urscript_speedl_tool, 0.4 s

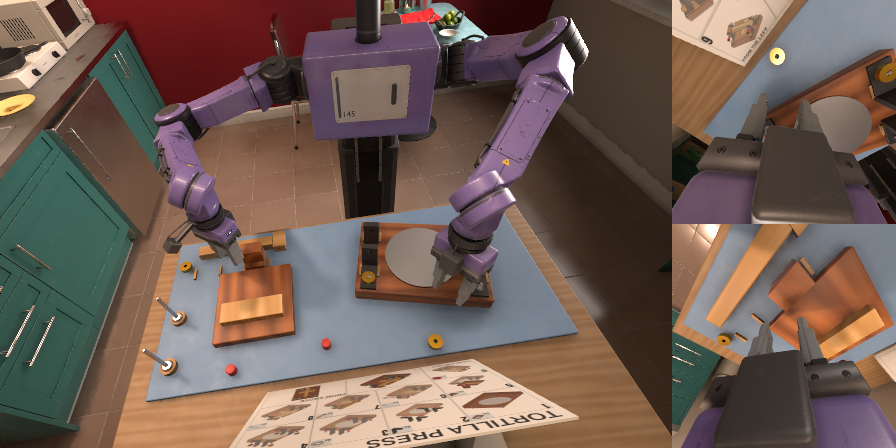R -306 608 447, 0 100 0, 88 0 -47, 38. L 171 578 317, -9 98 -17, -65 7 75, 44. Base. Camera 709, -7 76 65, 100 9 0

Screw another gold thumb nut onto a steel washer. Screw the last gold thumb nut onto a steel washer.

speedl(in_tool([-0.054, -0.252, 0.044, 0.01, 0.01, -1.49]), a=5) # right
rq_move(152) # right
speedl(in_tool([0.084, -0.027, 0.134, 0.15, 0.05, -1.37]), a=5) # left
rq_move(136) # left
set_base([0.000, 0.000, 0.000])
